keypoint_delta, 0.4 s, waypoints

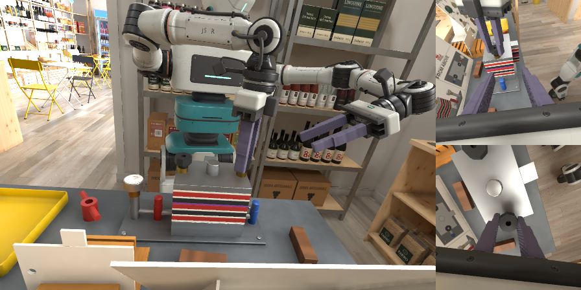R 88 226 441, 0 100 0, 44 0 90, 35. L 251 172 494, -86 50 -7, -8 0 100, 56. Base. Camera 1265, 5 39 92, 99 -12 0

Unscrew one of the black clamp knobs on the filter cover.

R499500500532500533467500470 L500500500
